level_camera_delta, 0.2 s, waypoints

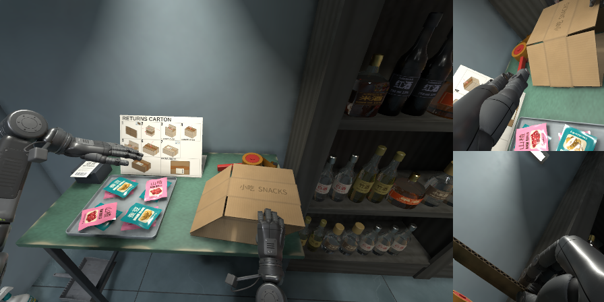R 116 536 401, 9 34 94, 3 -94 34, 0, tips 15 39 123, 21 52 124, 3 52 124, -12 50 121, -28 51 109. L -359 401 449, 4 100 3, -82 5 -57, 30, tips 56 -104 74, 27 -144 96, 4 -153 102, -18 -145 97, -40 -122 85. Base. Head -2 34. Camera 1440, 0 57 82, 100 0 0

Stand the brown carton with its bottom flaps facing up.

R500500500500500500500t505537478i497480489m501491495r501496498l500500500 L500500500500500500501i500500500r500501500l500500500 B500500500 E500500
